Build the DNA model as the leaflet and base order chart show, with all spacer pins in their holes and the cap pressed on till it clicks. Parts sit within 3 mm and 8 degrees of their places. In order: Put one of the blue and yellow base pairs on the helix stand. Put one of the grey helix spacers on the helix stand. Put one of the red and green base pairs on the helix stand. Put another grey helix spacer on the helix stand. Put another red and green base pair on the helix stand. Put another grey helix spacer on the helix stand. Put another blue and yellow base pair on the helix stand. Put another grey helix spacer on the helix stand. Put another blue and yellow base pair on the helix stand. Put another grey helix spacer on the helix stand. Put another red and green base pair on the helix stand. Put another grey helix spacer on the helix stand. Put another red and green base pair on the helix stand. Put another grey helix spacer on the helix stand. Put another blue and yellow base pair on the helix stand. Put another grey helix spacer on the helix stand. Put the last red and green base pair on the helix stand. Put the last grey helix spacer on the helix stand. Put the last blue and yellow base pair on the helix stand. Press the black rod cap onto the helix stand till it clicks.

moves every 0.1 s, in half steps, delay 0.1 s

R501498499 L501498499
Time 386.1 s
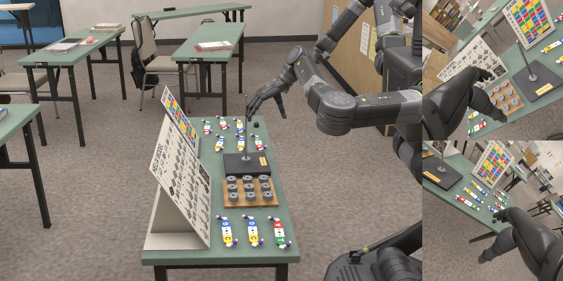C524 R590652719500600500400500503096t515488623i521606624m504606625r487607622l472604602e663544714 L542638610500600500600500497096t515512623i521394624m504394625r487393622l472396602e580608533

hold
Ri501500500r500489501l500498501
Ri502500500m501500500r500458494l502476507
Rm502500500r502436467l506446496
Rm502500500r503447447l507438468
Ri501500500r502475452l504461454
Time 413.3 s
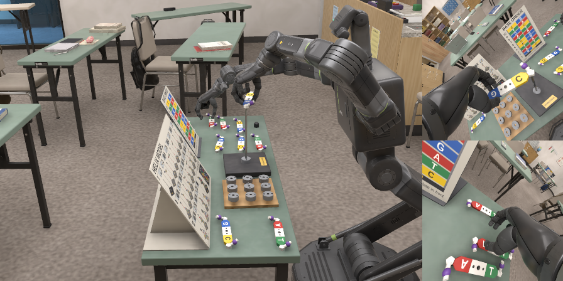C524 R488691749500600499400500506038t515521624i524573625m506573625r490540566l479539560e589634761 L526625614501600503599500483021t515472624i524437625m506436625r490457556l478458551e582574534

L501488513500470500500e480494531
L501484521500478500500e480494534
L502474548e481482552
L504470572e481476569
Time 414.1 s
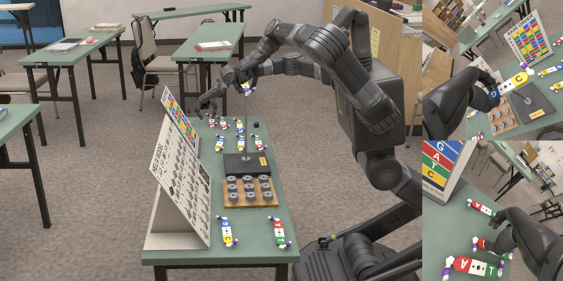C524 R488691749500600499400500506038t515521624i524573625m506573625r490540566l479539560e589634761 L526622633500600502600500503021t515472624i524437625m506436625r490457556l478458551e575568556

L503516497
hold
hold
hold
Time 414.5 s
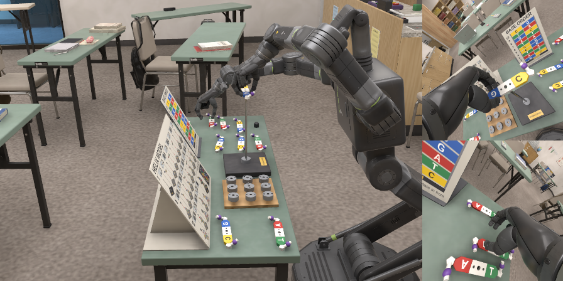C524 R488691749500600499400500505038t515521624i524573625m506573625r490540566l479539560e589633761 L526624633500600503600500503021t515472624i524437625m506436625r490457556l478458551e574568556

L503500497501498499500
L504502496
L506504494501496501500
L504508496
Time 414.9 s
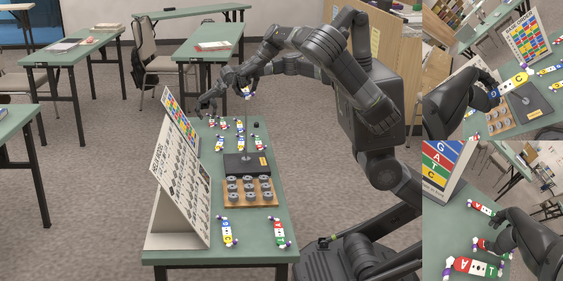C524 R488691749500600499400500506038t515521624i524573625m506573625r490540566l479539560e589633761 L526625633501600503600499504021t515472624i524437625m506436625r490457556l478458551e574568555

L503508497
L501510499
L501510499
L503510497
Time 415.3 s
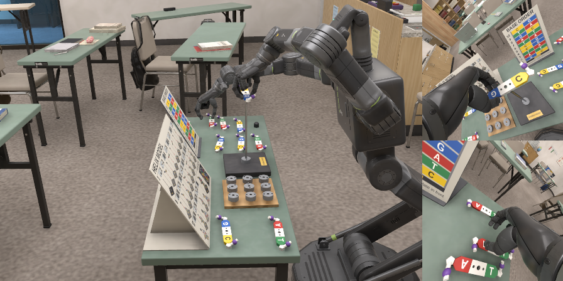C524 R488691749500600499400500506038t515521624i524573625m506573625r490540566l479539560e589633761 L526627632500600503600500505021t515472624i524437625m506436625r490457556l478458551e574568555

L503506497
hold
hold
hold
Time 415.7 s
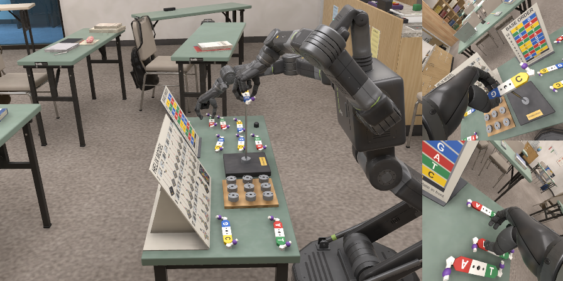C524 R488691749500600499400500506038t515521624i524573625m506573625r490540566l479539560e589633761 L527628632500600503600500505021t515472624i524437625m506436625r490457556l478458551e573569555

L503498497500500500500
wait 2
L503498494
hold
L503496497
hold
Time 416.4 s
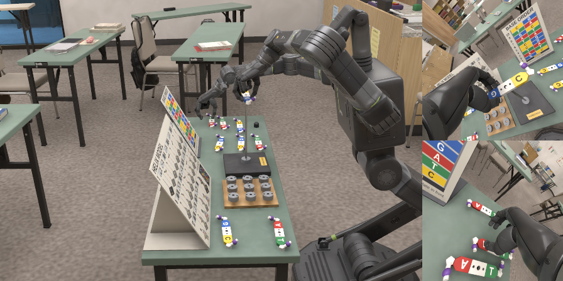C524 R488691749500600499400500506038t515521624i524573625m506573625r490540566l479539560e589633761 L527628632500600503600500505021t515472624i524437625m506436625r490457556l478458551e574569555

hold
L501512499
L501528499
L501550499
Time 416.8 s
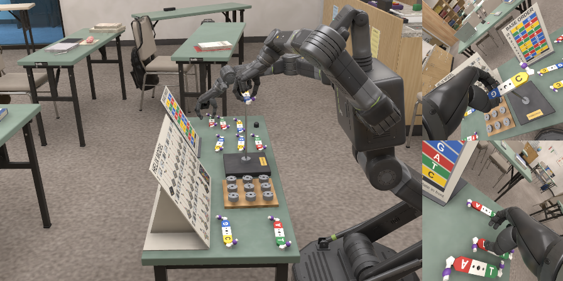C524 R488691749500600499400500506038t515521624i524573625m506573625r490540566l479539560e589633761 L527629632500600503600500505021t515472624i524437625m506436625r490457556l478458551e573569555

L501566499e483514511
L501582499e476518515
L503594497e469526517
L503602497e463532522
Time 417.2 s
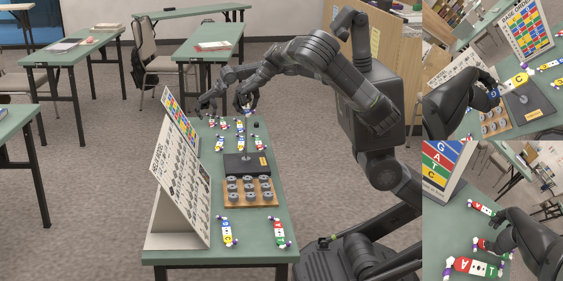C524 R488690749500600499400500506038t515521624i524573625m506573625r490540566l479539560e589633761 L527645632500600503600500505021t515472624i524437625m506436625r490457556l478458551e568574558

L503604497e462538527
L503602500
L503602497
L503596497e452570514
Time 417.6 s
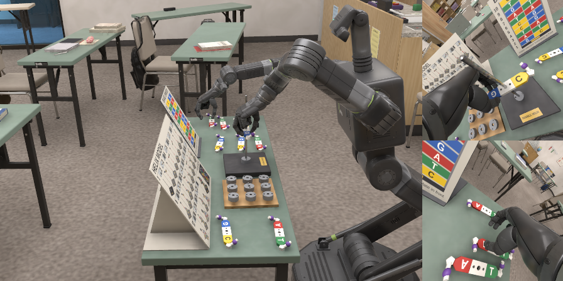C524 R488691749500600499400500506038t515521624i524573625m506573625r490540566l479539560e589633761 L527668632500600503600500505021t515472624i524437625m506436625r490457556l478458551e559583563

L503584497e455578508
L503570497e463572503
L501552499e472564500
L501532499
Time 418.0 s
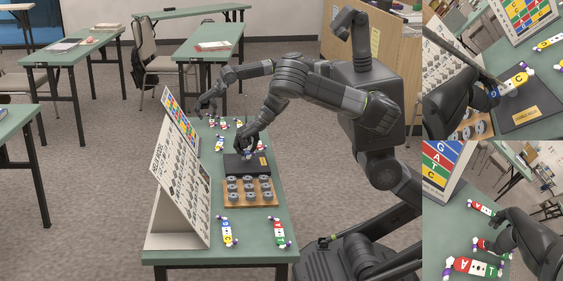C524 R488691749500600499400500505038t515521624i524573625m506573625r490540566l479539560e589633761 L527685632500600503600500505021t515472624i524437625m506436625r490457556l478458551e551598563

L503520497
L501512496
L501510499
L501506499
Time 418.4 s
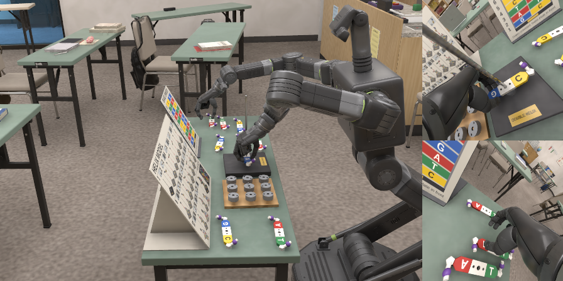C524 R488691749500600499400500506038t515521624i524573625m506573625r490540566l479539560e589633761 L527689632500600503600500505021t515472624i524437625m506436625r490457556l478458551e550601563

L501504499
hold
hold
hold
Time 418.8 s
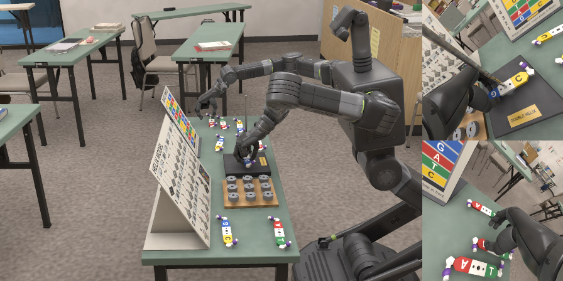C524 R488691749500600499400500506038t515521624i524573625m506573625r490540566l479539560e589633761 L527690632500600503600500505021t515472624i524437625m506436625r490457556l478458551e550602563

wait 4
Lt501489497i499506498m500505498
Lt499500500i500501500m500501500
Lt500501500i500499500m500499500
Lt500501500i500498500m500498500
L501498499t500501500i500498500m500497500
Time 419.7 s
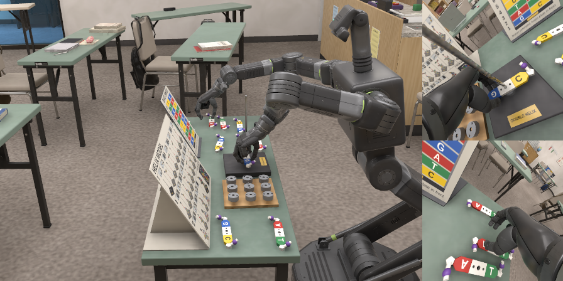C524 R488691749500600499400500505038t515521624i524573625m506573625r490540566l479539560e589633761 L527690632500600503600500505024t515474624i524436625m506436625r490457556l478458551e550602563

Lt500502500i500497500m500497500
Lt500507500i500493500m500493500r500502504l501502502
L501498499t500505500r500501503l500501502
Li500495500m500495500r500502507l500501504
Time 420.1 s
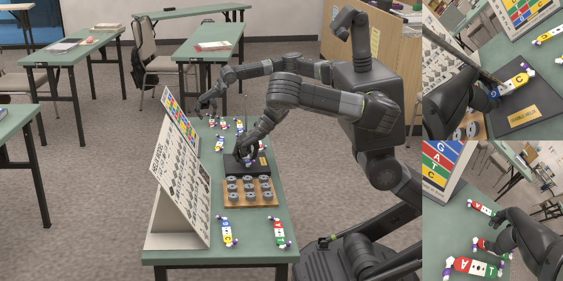C524 R488691749500600499400500506038t515521624i524573625m506573625r490540566l479539560e589633761 L527690632500600503600500505030t515477624i524432625m506432625r490457556l478458551e550602563

Lr500500504l500501503
L501484499t500503500i500496500m500496500r500500504l501502505
L503462500r500500502
L501446496r500500502l501501504
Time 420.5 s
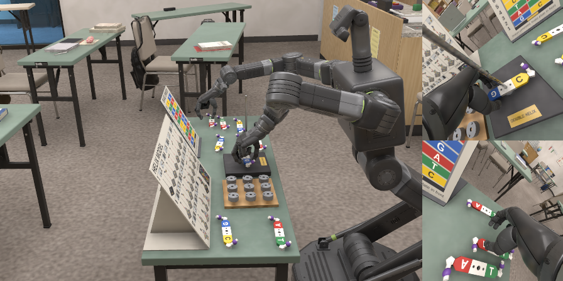C524 R488691749500600499400500505038t515521624i524573625m506573625r490540566l479539560e589633761 L527688632500600503600500505041t515481624i524426625m506425625r490458563l478461557e551600563

L503442486r500500502l500500502
L502450462r500500502e526464458
L500468435r500501501
L496482417503496500500
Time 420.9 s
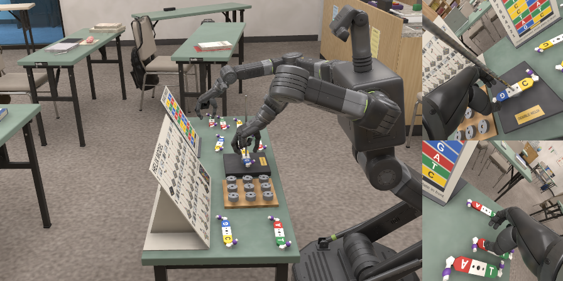C524 R488691749500600499400500506038t515521624i524573625m506573625r490540566l479539560e589633761 L527678628500600503600500505044t515483624i524424625m506424625r490459565l478461559e556593554

L494492414506490500500r500501501
L488498416508482500500e532510427
L482504419513472502500e532512432
L478506418516468504500
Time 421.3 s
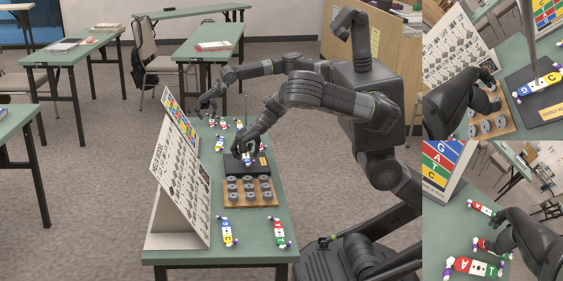C524 R488690749500600499400500505038t515521624i524573625m506573625r490540566l479539560e589633761 L524677610499600508599500514044t515483624i524424625m506424625r490460566l478461559e563595537

L475510412516466504500
L472510409516466504500e539544428
L474510411514466506500e540554430
L478510418514466509500e539546442
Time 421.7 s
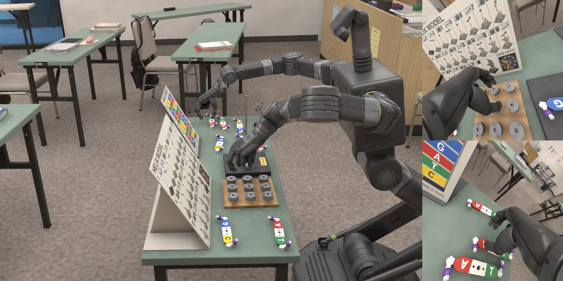C524 R488691749500600499400500505038t515521624i524573625m506573625r490540566l479539560e589633761 L519679595494598518594499535044t515483624i524424625m506424625r490460566l478461559e569601525

L483510435514468509500
L486510449510474507500
L488516453507482504500
L490522462e517536477
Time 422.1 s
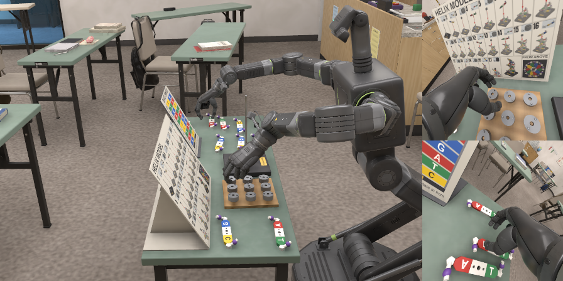C524 R488690749500600499400500505038t515521624i524573625m506573625r490540566l479539560e589634761 L514682580483595525583500556044t515483624i524424625m506424625r490460566l478461559e577610514

L493524476501496501500e507532487
L496520487e501522493
Le500506497
L504504499
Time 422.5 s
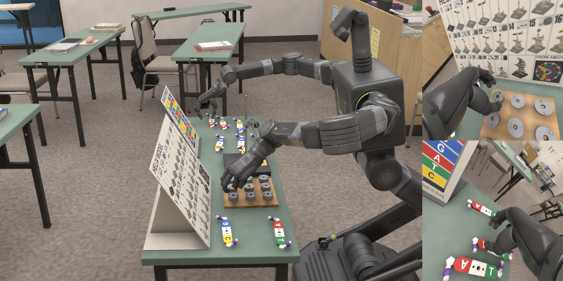C524 R488690749500600499400500506038t515521624i524573625m506573625r490540566l479539560e589633761 L512686575482595526581500559044t515483624i524424625m506424625r490460566l478461559e578615512

hold
hold
L501506499500502500500
L500516500
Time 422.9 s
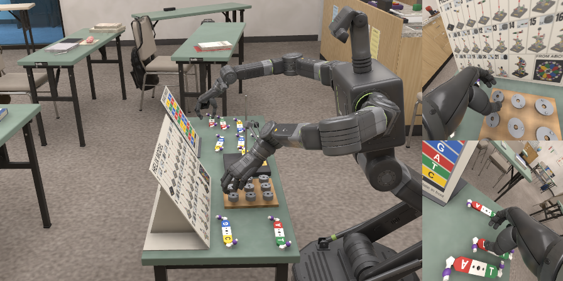C524 R488690749500600499400500506038t515521624i524573625m506573625r490540566l479539560e589634761 L512686575482595526581500559044t515483624i524424625m506424625r490460566l478461559e578615512

L499524499
L499526499499500501500
L501524499
L501520499t500497500i500503500m500503500
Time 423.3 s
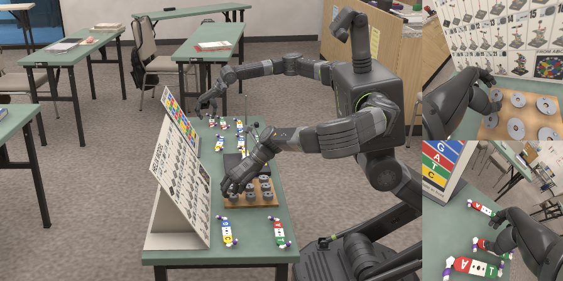C524 R488691749500600499400500506038t515521624i524573625m506573625r490540566l479539560e589634761 L512692575482595525582500558044t515483624i524424625m506424625r490460566l478461559e576618513

L501514499t500495500i500505500m500505500
L501508499m500505500
L503504500t500496500i500505500m500505500
Lt500496500i500505500m500505500
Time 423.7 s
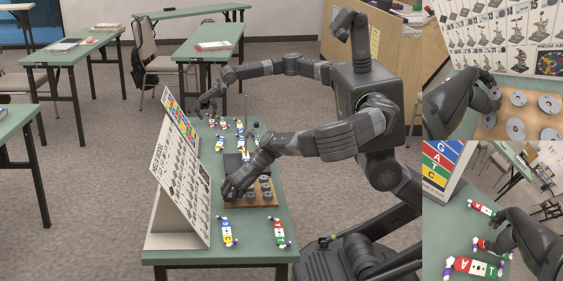C524 R488691749500600499400500505038t515521624i524573625m506573625r490540566l479539560e589634761 L512695575482595525581500558035t515478624i524428625m506428625r490460566l478461559e576620513

Lt500496500m500505500
Lt500499500i500505500m500505500
Lt500496499i500502500m500502499
Lt501488497i499505498m500505497r500500497l501500498
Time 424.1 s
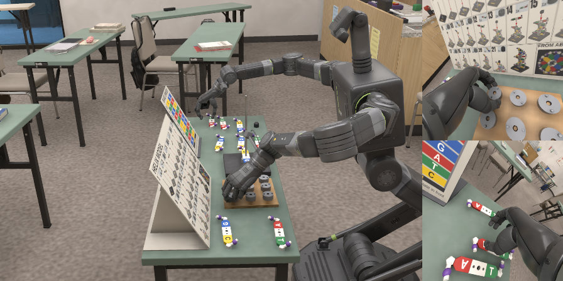C524 R488691749500600499400500506038t515521624i524573625m506573625r490540566l479539560e589634761 L512695575482595525581500558030t515477625i524432625m506432626r490460566l478461559e576620513

Lt502479494i499508497m500508496
L501494499t502478494i499509497m500509496r500500497l501499497
L501476499i499510498m500510497r500500497e503484503
L501452501r500500497l501500498
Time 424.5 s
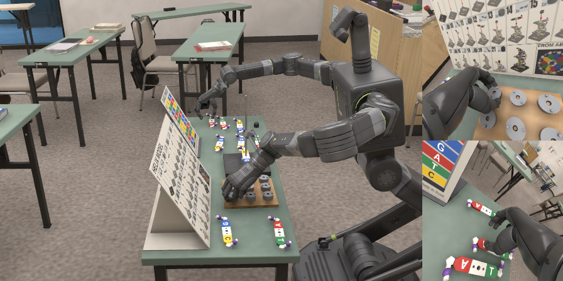C524 R488691749500600499400500506038t515521624i524573625m506573625r490540566l479539560e589634761 L512694575482595525581500558027t515475624i524433625m506433625r490460563l479460557e576618513

L504426510r500500497l500500498
L507420518499502499500r500500497l500500498
L505430525500508500500e501464507
L505448528500514500500i498510497r500499497l500499498
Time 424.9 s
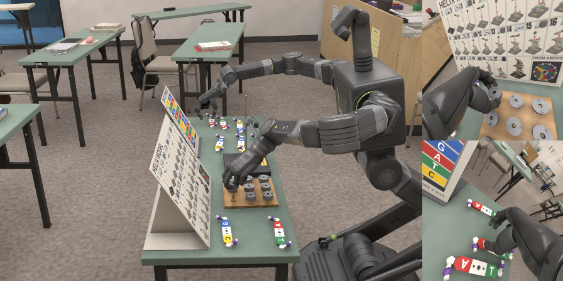C524 R488691749500600499400500505038t515521624i524573625m506573625r490540566l479539560e589633761 L512682577482595525582501558027t515475624i524433625m506433625r490460560l479460555e577613513

L510446538500518500500
L514430551500520500500
L515420561500520500500r500499498l500499498
L514418565501522499500e490454527
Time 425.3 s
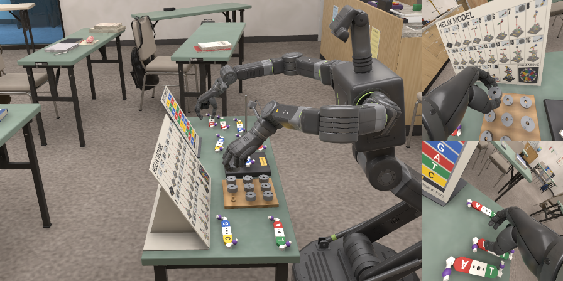C524 R488690749500600500400500505038t515521624i524573625m506573625r490540566l479539560e589633761 L514670586485595527588501548027t515475624i524433625m506433625r490459558l479459553e577607515

L515416567501522499500e490452530
L515414567500522500500r499499499e490452532
L517416565500522500500e490454535
L517418565500522500500e493456532
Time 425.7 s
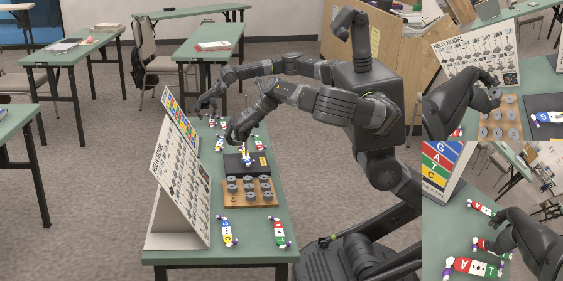C524 R488690749500600499400500506038t515521624i524573625m506573625r490540566l479539560e589633761 L517652600490595529594500533027t515475624i524433625m506433625r490458556l478458551e575597521

L515414567501524501500e493460535
L514416565501522501500e493462535
L514418562501522499500e493464538
L515422558501520499500
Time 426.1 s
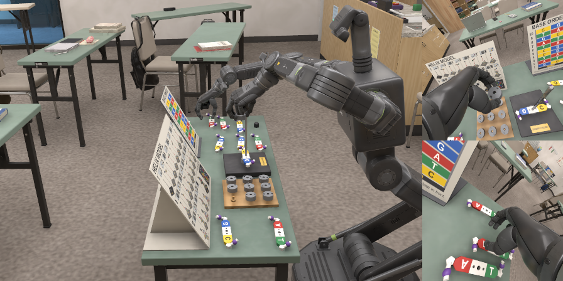C524 R488691749500600499400500506038t515521624i524573625m506573625r490540566l479539560e589633761 L521633616495595530599500516027t515475624i524433625m506433625r490458556l478458551e573586530

L514436551500520500500
L512448547501518501500
L515460558501512501500
L518468569e485468559
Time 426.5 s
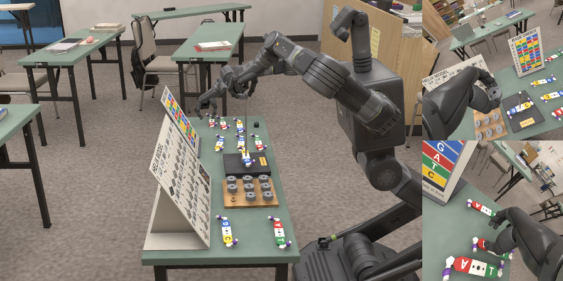C524 R488691749500600499400500506038t515521624i524573626m506573625r490540566l479539560e589634761 L523622626499595530600500503027t515475624i524433625m506433625r490458556l478458551e572583536

L518486567e485472559
L514506551e486486545
L508522526e487500524
L503524506e491506508
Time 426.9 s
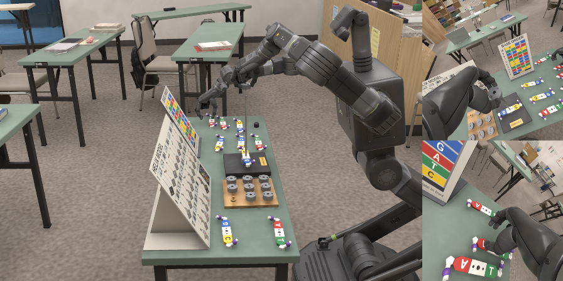C524 R488691749500600499400500506038t515521624i524573625m506573625r490540566l479539560e589633761 L527620640499595530600500501027t515475624i524433625m506433625r490458556l478458551e568578548

L503516497
hold
hold
hold
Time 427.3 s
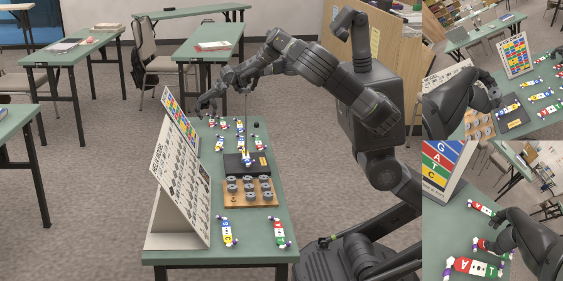C524 R488690749500600499400500505038t515521624i524573625m506573625r490540566l479539560e589633761 L527623641499595531600500501027t515475624i524433625m506433625r490458556l478458551e568578547

L501498499
L500498497500498500500
L503500497500492500500
L503502497500488500500
L503502497500486500500
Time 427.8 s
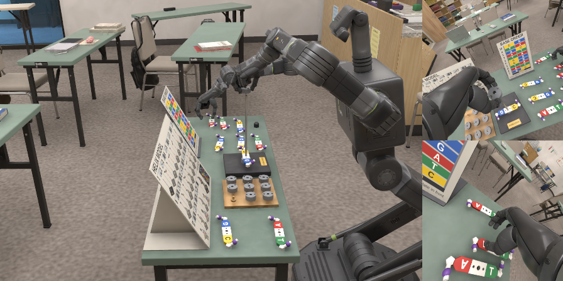C524 R488691749500600499400500506038t515521624i524573625m506573625r490540566l479539560e589634761 L527623641499595531600500504027t515475624i524433625m506433625r490458556l478458551e568578548

L503502497500488500500
L504504499
L503508497
L503510497
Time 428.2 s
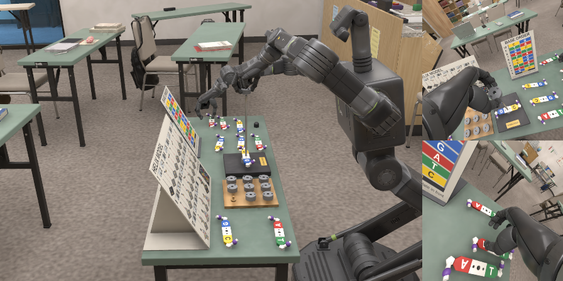C524 R488691749500600499400500506038t515521624i524573625m506573625r490540566l479539560e589634761 L527624641496595530599500511027t515475624i524433625m506433625r490458556l478458551e568577550

L501508499
L501508499
L501508499
L503508497
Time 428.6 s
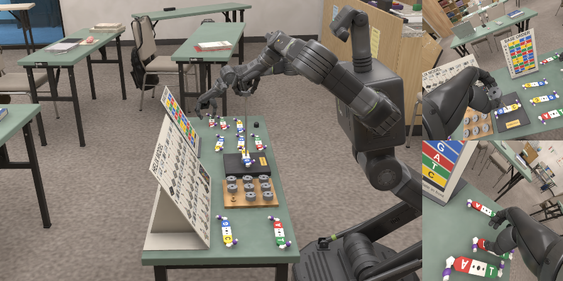C524 R488691749500600499400500505038t515521624i524573625m506573625r490540566l479539560e589633761 L527626641496595530599500511027t515475624i524433625m506433625r490458556l478458551e567578550

L503508497
hold
hold
hold
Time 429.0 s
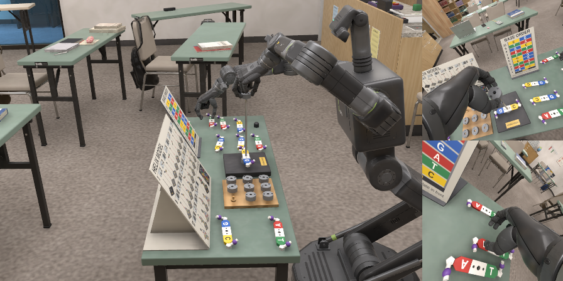C524 R488691749500600499400500506038t515521624i524573626m506573625r490540566l479539560e589634761 L527628641496595530599500511027t515475624i524433625m506433625r490458556l478458551e567578550

L501510499
L501528499
L501548499e489512503
L501564499e484516504
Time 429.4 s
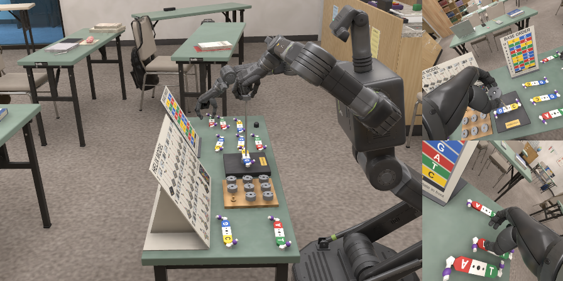C524 R488691749500600499400500506038t515521624i524573625m506573625r490540566l479539560e589634761 L527632641496595530599500511027t515475624i524433625m506433625r490458556l478458551e566580550

L501582499e476526507
L503596497e469538511
L501604499e465546515
L501604499e465548515
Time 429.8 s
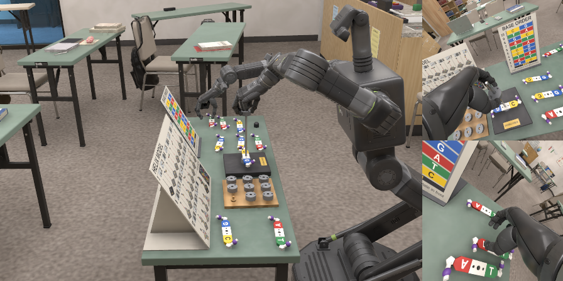C524 R488691749500600499400500505038t515521624i524573625m506573625r490540566l479539560e589634761 L527650640496595530599500511027t515475624i524433625m506433625r490458556l478458551e560587552

L503602497e466550517
L503600497e466556517
L501594499e469554517
L501578499e476550515
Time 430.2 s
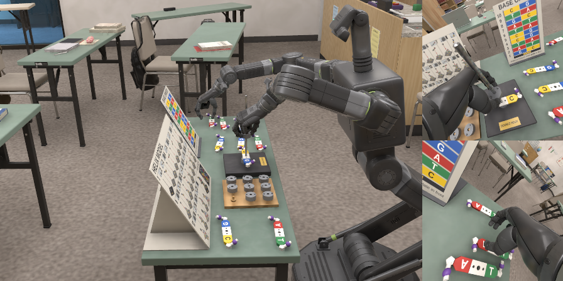C524 R488691749500600499400500506038t515521624i524573625m506573625r490540566l479539560e589633761 L527670640497595530599500511027t515475624i524433625m506433625r490458556l478458551e554595555

L503560497e482540510
L503544497e487528510
L501528499
L501518499
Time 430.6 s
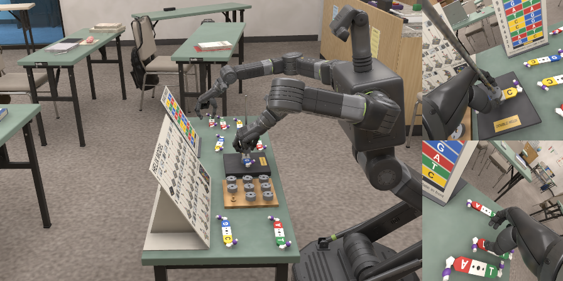C524 R488691749500600499400500506038t515521624i524573625m506573625r490540566l479539560e589633761 L527684640496595531599500511027t515475624i524433625m506433625r490458556l478458551e550604557

L501512499
L501508499
L501504499
L501500499
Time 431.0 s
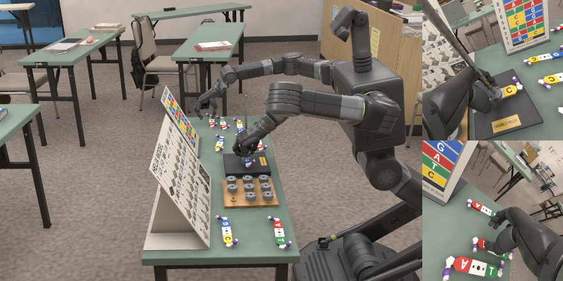C524 R488691749500600499400500506038t515521624i524573625m506573625r490540566l479539560e589633761 L527687641496595531599500511027t515475624i524433625m506433625r490458556l478458551e550606558

L503500497t504480494i499510497m500509497r500499500
hold
hold
R517492509500498500500 Lt501490498i499505499m500504499
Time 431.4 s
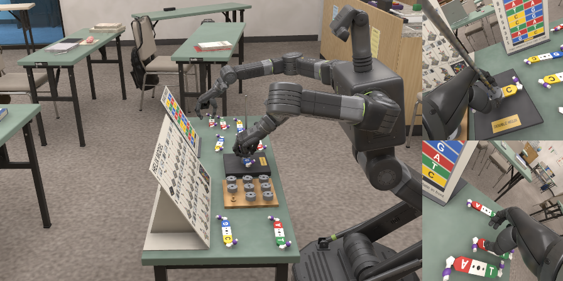C524 R488691749500600499400500505038t515521624i524573625m506573625r490540566l479539560e589633761 L527687640496595531599500511027t516475624i524433625m506433625r490457556l478458551e549606558

R534488520500494500500 Lt499500500i499500500m499500500r500501500
R555484536500490500500 Lt499501500i500499500m500499500
R566482541500486500500 Lt499501500i500498500m500498500
R566488541500488500500 Lt499502500i500498500m500498500
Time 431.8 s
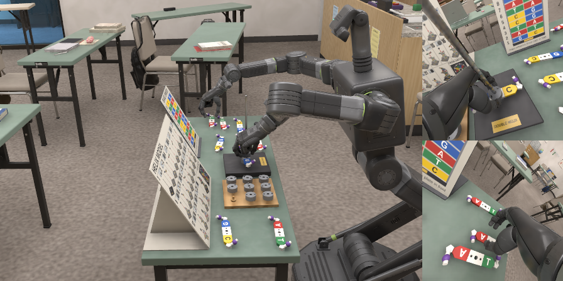C524 R494689753500600500400500502038t515521624i524573625m506573625r490540566l479539560e596633764 L527687640496595531599500511030t516477624i524432625m506432625r490458556l478458551e549606558

R555498533500492500500 L501496496t500502500i500497500m500497500
R537510520 L502482484t500506500i500494500m500492500r500500503l500501503
R518514510 L504466470t500505500m500493500r500501504
R507508501 L506456449501500499500i500496500r500501508l501502506
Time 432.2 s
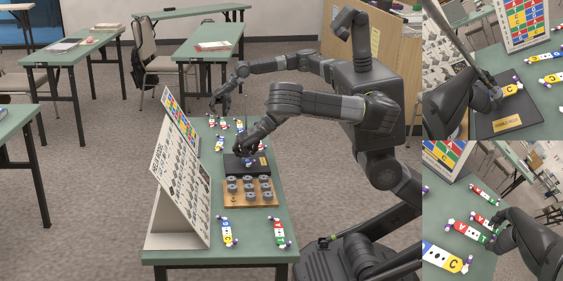C524 R505689760500600500400500495038t515521624i524573625m506573625r490540566l479539560e607632768 L527685639496595530599500511039t515480624i524427625m506426625r490458557l478459552e551604554

R504502499 L509456429m500499500e539468428
L509466412l500500503e550472414
L509480401500498500500r500500502l500500502e556486408
L506496401499486499500r500500502l500500502
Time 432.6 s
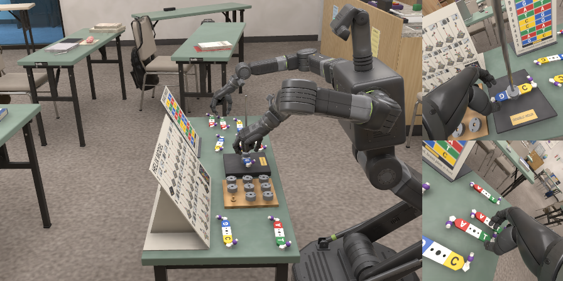C524 R506691761500600500400500495038t515521624i524573625m506573625r490540566l479539560e607632768 L528678623497595531599500511044t515483624i524424625m506423625r490459564l478460557e561600536

L501496407499474501500
L502508405500468500500e540514444
L498510401500466500500e544518442
L495508398500466500500e550538434
